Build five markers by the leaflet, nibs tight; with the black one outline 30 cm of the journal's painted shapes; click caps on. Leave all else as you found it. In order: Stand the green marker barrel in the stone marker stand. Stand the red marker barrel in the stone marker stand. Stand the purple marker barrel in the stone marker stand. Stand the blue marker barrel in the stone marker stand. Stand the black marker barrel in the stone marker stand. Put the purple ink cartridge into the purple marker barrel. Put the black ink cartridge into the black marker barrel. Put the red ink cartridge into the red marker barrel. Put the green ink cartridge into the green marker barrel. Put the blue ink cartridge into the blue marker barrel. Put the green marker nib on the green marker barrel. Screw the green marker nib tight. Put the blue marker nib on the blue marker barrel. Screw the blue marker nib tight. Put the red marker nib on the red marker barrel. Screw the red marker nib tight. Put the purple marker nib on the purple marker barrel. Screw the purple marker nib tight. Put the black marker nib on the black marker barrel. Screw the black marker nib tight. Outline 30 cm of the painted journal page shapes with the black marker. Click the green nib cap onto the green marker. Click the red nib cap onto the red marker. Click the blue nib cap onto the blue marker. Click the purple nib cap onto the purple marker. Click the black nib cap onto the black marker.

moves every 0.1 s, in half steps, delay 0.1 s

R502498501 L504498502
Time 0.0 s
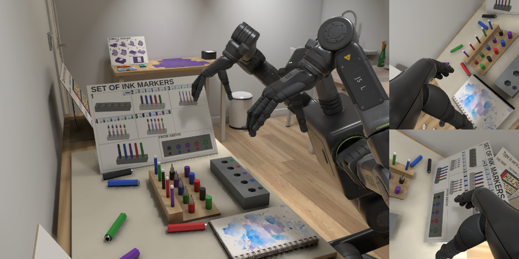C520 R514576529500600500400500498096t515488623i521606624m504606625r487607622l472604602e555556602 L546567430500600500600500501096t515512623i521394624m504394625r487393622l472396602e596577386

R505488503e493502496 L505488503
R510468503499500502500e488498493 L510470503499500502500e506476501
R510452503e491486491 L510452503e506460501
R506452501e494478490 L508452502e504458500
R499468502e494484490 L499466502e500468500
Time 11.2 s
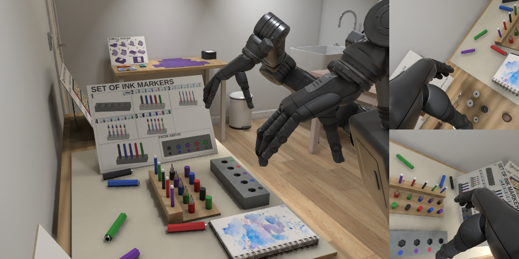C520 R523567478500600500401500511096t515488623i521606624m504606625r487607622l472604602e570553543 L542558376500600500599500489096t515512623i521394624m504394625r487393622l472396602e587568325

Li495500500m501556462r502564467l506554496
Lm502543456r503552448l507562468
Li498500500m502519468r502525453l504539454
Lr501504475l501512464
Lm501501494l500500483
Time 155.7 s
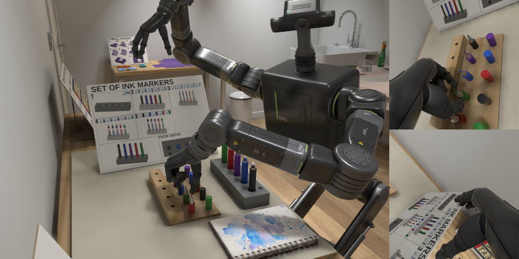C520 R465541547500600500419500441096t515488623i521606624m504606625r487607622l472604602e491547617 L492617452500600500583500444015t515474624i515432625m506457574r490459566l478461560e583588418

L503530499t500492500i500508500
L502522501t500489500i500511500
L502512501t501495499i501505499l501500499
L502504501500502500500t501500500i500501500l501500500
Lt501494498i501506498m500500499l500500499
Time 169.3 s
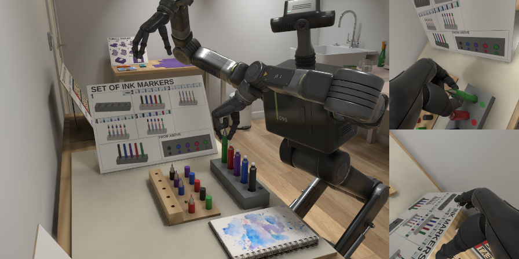C520 R465541547500600500419500441096t515488623i521606624m504606625r487607622l472604602e491547617 L522599500500600499594500466004t516467624i516440625m507455563r490458556l478458551e582546424

L501498498503594499500
L500498500503594499500e472604494
L500498500503602499500e450610512
L503500499501610498500
L503498499500614500500
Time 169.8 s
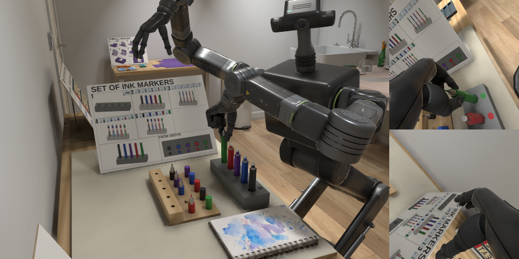C520 R465541547500600500419500441096t515488623i521606624m504606625r487607622l472604602e491547617 L522599500500600500537500407004t516467624i516440625m507455563r489457556l478458551e579568420

L504498502500614500500
L504498502500614500500e428502565
L503498499500614500500e432478570
L503498499499616502500e440444572
L503498499497614501500e449426577
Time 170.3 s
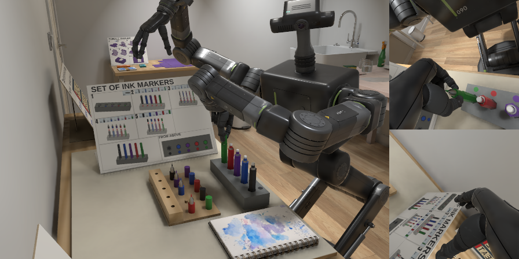C520 R465541547500600500419500441096t515488623i521606624m504606625r487607622l472604602e491547617 L522599500500600501443501418004t516467624i516440625m507455563r489457556l478458551e563573433

L503498499497612501500e459414578
L503498499497612501500e466412582
L503498499497612501500e478410582
L503498499497610501500e491406579
L503498499500596500500e501416569
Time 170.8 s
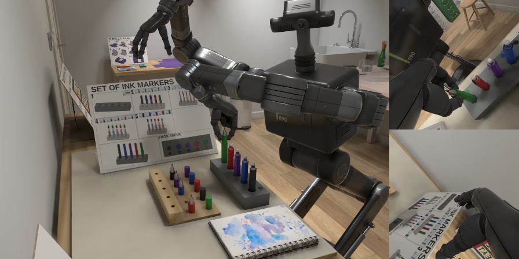C520 R465541547500600500419500441096t515488623i521606624m504606625r487607622l472604602e491547617 L522599500500600501400500502004t516467624i516440625m507455563r489457556l478458551e554553452

L503498499500574500500t500489497i502511497e503444549
L501496498500540500500t500497499i500503499
L503498499t500501500i500499500
Lt500501500i500499500
L502498501499494502500t500502500i500498500
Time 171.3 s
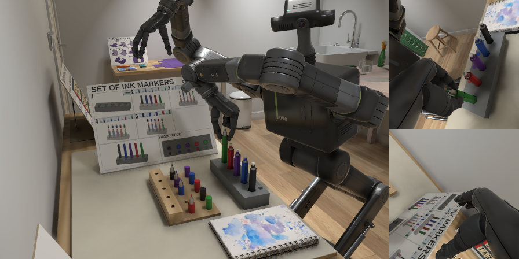C520 R465541547500600500419500441096t515488623i521606624m504606625r487607622l472604602e491547617 L522599500500600500410500544006t516468624i515439625m507455563r489457556l478458551e554541461

L502498501499472502500t500502500i500498500e500514488
L503498499500444500500t500503500i500497500e495540472
L504498497502416501500t500501500e499550452
L504498497502398501500t500501500m500501505r500502504l500501504e511546438
L503496499500390500500t500501500i500499500m500501506r500501503l500501503
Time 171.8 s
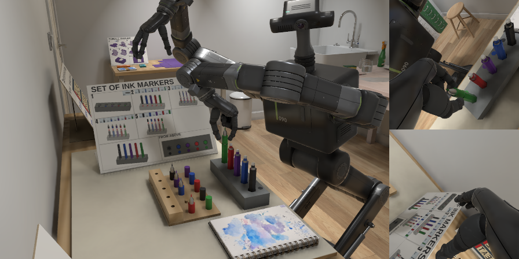C520 R464541547500600500419500441096t515488623i521606624m504606625r487607622l472604602e491547616 L521599500499600500400499501010t516471624i516435626m507455563r489457556l478458551e554547456

L504498500501388498500t499501500m500501505r500502507l501502506
L503498499501386498500m500502505r500501504l500501503
L503498499502388501500m499501504r500500504l500500503e557518417
L503498499502386501500m499501504r500500502l500500502e564524417
L503498499502386501500r500500502
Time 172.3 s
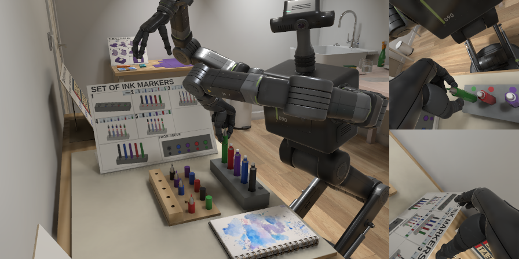C520 R465541547500600500419500441096t515488623i521606624m504606625r487607622l472604602e491547617 L522599500500600500443500418010t515471624i516434626m506457571r490459563l478460557e564552437

L504496500502386501500i499500500m500500502e578476440
L504498500502388501500m500499502r500500502l501500501e583444457
L504498502501388503500
L502496501499390502500r500501501e573396508
L504496500501398503500
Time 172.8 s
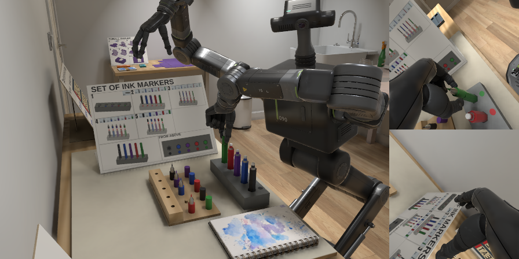C520 R465541547500600500419500441096t515488623i521606624m504606625r487607622l472604602e491547617 L522599500500600500538500407011t515472624i515434626m506457574r490459566l479461559e583544425

L503498499501404503500e555356583
L504498500502420501500
L504496500500440500500e530386617
L503498499500454500500
L502498496500458500500
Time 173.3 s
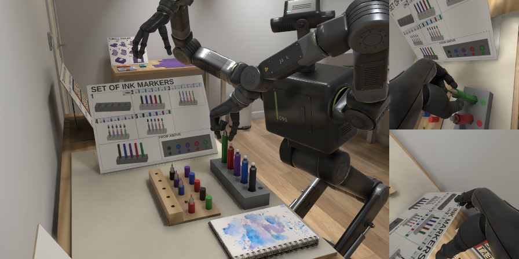C520 R465541547500600500419500441096t515488623i521606624m504606625r487607622l472604602e491547617 L522599500500600501588500453011t515472624i515434626m506457574r490460566l479460559e595513443

L504500497500458500500e516444609
L504498497498456499500e508468573
L504498500498448499500e498486540
L500496500499438502500e490494526
L500498500501430503500e482500524
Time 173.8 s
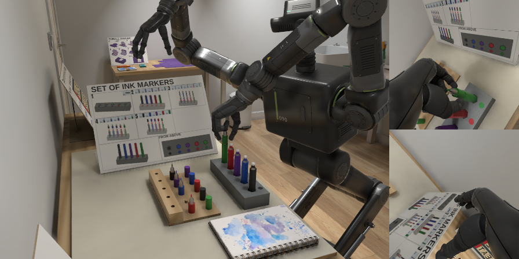C520 R465541547500600500419500441096t515488623i521606624m504606625r487607622l472604602e491547617 L522599500501600500600499492011t515472624i515434626m506457574r490460566l479460559e598501464

L502498501502416501500e464508519
L502498501500400500500e441520511
L502498501500390500500e420534509
L503500499500386500500e407550504
L503500499501388498500e402564501
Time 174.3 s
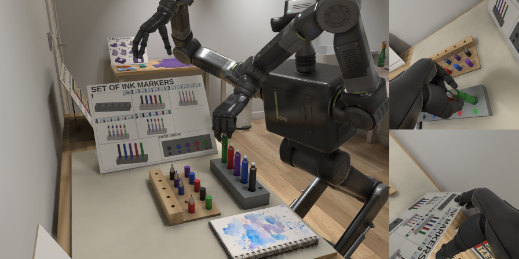C520 R465541547500600500419500441096t515488623i521606624m504606625r487607622l472604602e491547617 L521599500499600500574500567011t515472624i515434626m506457574r490460566l479460559e587504468

L504500500501388498500e398578494
L504500502501386498500e398594490
L504500500501386498500e406604485
L504500500501400498500e430590487
L504500500501418498500i500503500
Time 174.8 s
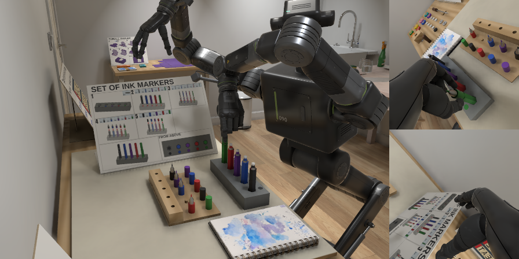C520 R464541547500600500419500441096t515488623i521606624m504606625r487607622l472604602e491547617 L521599500499600500487499599011t515472624i515434626m506457574r490460566l479460559e564524466

L504500500501450498500t500496501i501506500
Li501506500
L504500500501496498500t500496500i501506500
Lt500494500i500504500
Lt501493498i501506498
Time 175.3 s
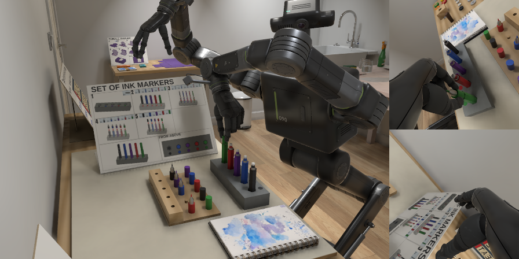C520 R465541547500600500419500441096t515488623i521606624m504606625r487607622l472604602e491547617 L522599500500600500458500591006t515469625i516439626m506457574r490460566l479460559e558531466

Lt501487496i502512495m500500497r500500497l500500498
Lt502483494i503517493
L503498499500510500500m500500497l501500497
L503498499500534500500t501482494i502517494m500500497r500500497
L503498499500562500500m500500497l501499498
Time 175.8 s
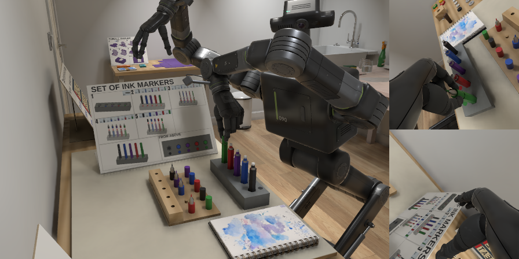C520 R465541547500600500419500441096t515488623i521606624m504606625r487607622l472604602e491547617 L521599500500600500463500593003t515467624i516441625m506456571r490460563l479460557e558531466

L503498499499588502500i503517494m500500497r500500497l500500498
L503498499501604503500
L504498500500612500500m500500497r500499497l500500498
L503498499500612500500e538504427
L503498499500614500500
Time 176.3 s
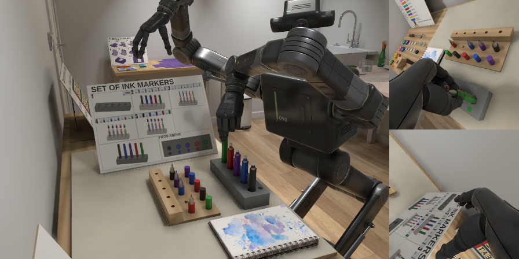C520 R465541547500600500419500441096t515488623i521606624m504606625r487607622l472604602e491547617 L522599500500600500543500590003t515467624i517441626m506456567r490460559l478460554e564530456

L503498499502612501500t502482494m500500497r500499498l500499498e551524407
L503498499502612501500
L504498497501612503500
L504498497499612502500m500499498r500499499l500499499e559562409
L503498499500610500500
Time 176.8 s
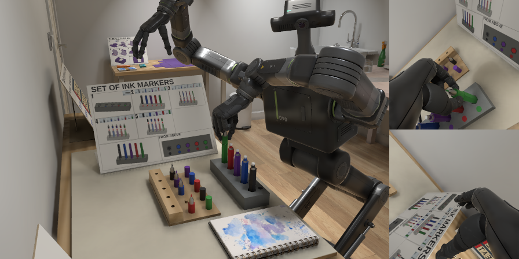C520 R465541547500600500419500441096t515488623i521606624m504606625r487607622l472604602e491547617 L522599500500600500599500514003t515467624i517441626m506456564r490459557l478459551e576537433

L503498499502602501500e541564442
L501498498503598499500
L501498498503594499500
L500498500503594499500e480602482
L501500498502596501500e462614498
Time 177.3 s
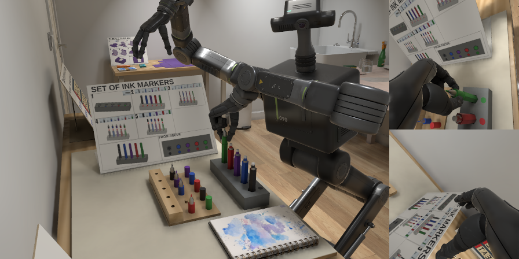C520 R465541547500600500419500441096t515488623i521606624m504606625r487607622l472604602e491547617 L522599500500600499574499433004t515467624i517441626m506455562r490458556l478458551e585553420

L501500498502602501500
L503498499500608500500
L502500501500612500500
L502500501500614500500e426518560
L503498499500614500500e427498567
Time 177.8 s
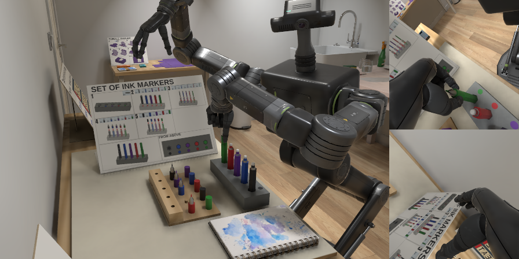C520 R465541547500600500419500441096t515488623i521606624m504606625r487607622l472604602e491547617 L522599500500600500492500400004t515467624i517441626m506455562r490458556l478458551e572573424

L503498499497614501500e430482573
L503498499497614501500t503483494r500499499e440452576
L502500501497614501500e453418577
L503498499497614501500e463400580
L503498499497612501500e469416581
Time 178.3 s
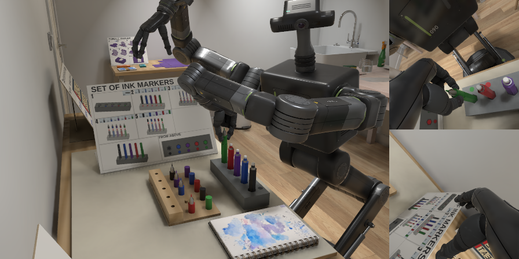C520 R465541547500600500419500441096t515488623i521606624m504606625r487607622l472604602e491547617 L522600500500600501412500452004t516467624i517441626m506455562r490457556l478458551e557565441

L501498498499614502500e480414582
L501498498499604502500e494410574
L504498497497588501500e503424561
L503498499498564499500t501490497i501510497e502456542
L503498499500534500500t500499500i500501500
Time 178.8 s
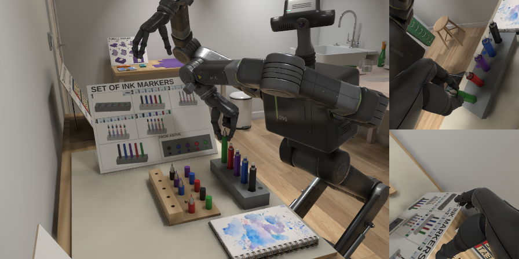C520 R465541547500600500419500441096t515488623i521606624m504606625r487607622l472604602e491547617 L522599500500600500407500536004t516467624i517441626m506455562r490457556l478458551e554543459

Lt500501500i500499500
Lt500502500i500499500
L502498501500488500500t500502500i500498500
L502498501500462500500t500502500i500498500e493524487
L503500499500434500500t499504499i499495499m500500502r500501502l500501501e493546467
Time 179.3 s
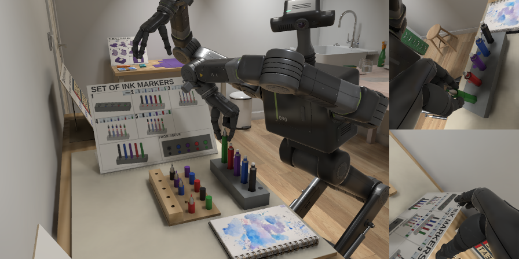C520 R465541547500600500419500441096t515488623i521606624m504606625r487607622l472604602e491547617 L522599500500600500408500539008t516469625i517438626m506455562r490457556l478458551e554541461

L502500496500410500500t499503500m500501507r500502506l501502505
L504498497500394500500i499497500m500501505r500502504l500501504e514544437
L504496500500386500500m500501507r500500505l501502504
L504498500502386501500m500500505r500501505l501501504
L503498499502386501500m500500505l501501504
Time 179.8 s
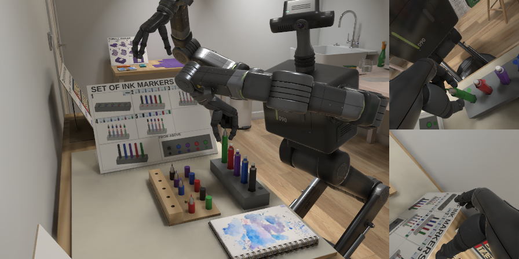C520 R465541547500600500419500441096t515488623i521606624m504606625r487607622l472604602e491547616 L522600500500600500409500458013t515473625i516433626m506456570r490459561l478460556e556551448

L503498499502386501500e561514417
L503498499500386500500m500500502r500500502l500500502e563518423
L503498499502386501500
L503496499502386501500e582470442
L504496500502386501500
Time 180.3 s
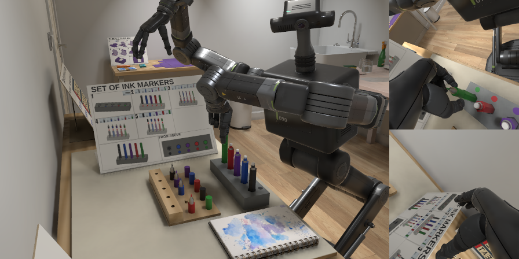C520 R465541547500600500419500441096t515488623i521606624m504606625r487607622l472604602e491547617 L521600500500600500485500401013t515473625i516433626m506456574r490460566l479461560e572553429

L504496502501388503500e579410489
L504498502501392503500
L503496499501400503500e561368552
L504498500502408501500
L504498500500426500500e537366612
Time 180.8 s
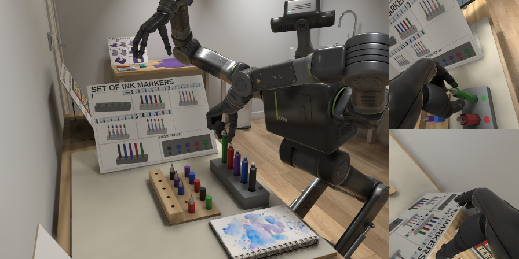C520 R465541547500600500419500441096t515488623i521606624m504606625r487607622l472604602e491547617 L521599500500600500571500429013t515473625i516433626m506456574r490460566l479461560e590530429

L504498500500444500500
L503498499499456502500
L504498497499460502500
L504498497498460499500e512450603
L503498499498456499500e504476559
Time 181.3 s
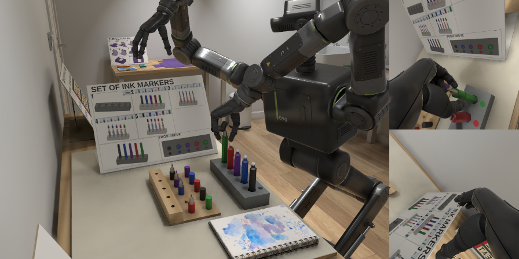C520 R465541547500600500419500441096t515488623i521606624m504606625r487607622l472604602e491547617 L522600500500600500595500467013t515473625i516433626m506456574r490460566l479461560e597504457

L503498499500446500500e496490532
L501496498501436503500e490496526
L500498500502428501500e480500523
L502498501500412500500e459512516
L502498501500398500500e437524511
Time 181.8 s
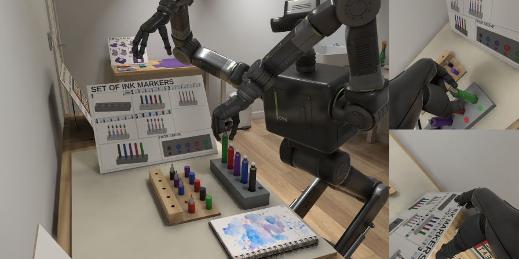C520 R465541547500600500419500441096t515488623i521606624m504606625r487607622l472604602e491547616 L522600500500600501598500519013t515473625i516433626m506456574r490460566l479461560e596501467

L502498501500388500500e418538508
L502500501500388500500e405552503
L504500500501386498500e398568499
L504500500501386498500e399580493
L504500500501386498500e401596489
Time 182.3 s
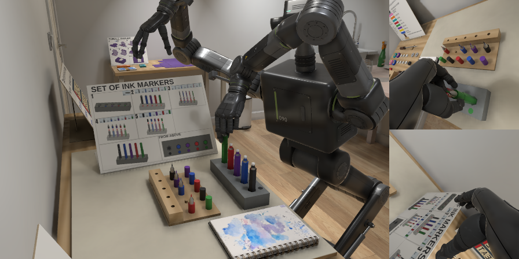C520 R464541547500600500419500441096t515488623i521606624m504606625r487607622l472604602e491547617 L521599500499600501540500592013t515473625i516433626m506456574r490460566l479461560e576511468

L504500500501390498500e409606482
L504500500501404498500e433586488
L505502498499424497500t500496500i500504500
L504500500499456497500t500494500i500506500
L504500500501482498500i500507500
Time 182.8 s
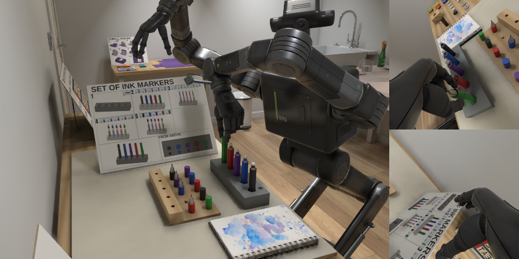C520 R465541547500600500419500441096t515488623i521606624m504606625r487607622l472604602e491547617 L522599500500600500461500592010t515471625i516435626m506456574r490460566l479461560e559531465

Lt499495500i500507500
Lt500497499i501504499
Lt501490497i502510497m500500498r500500498l500500498
Lt502484494i503515494m500500497r500500497l501500497
Lt501483494i502516494
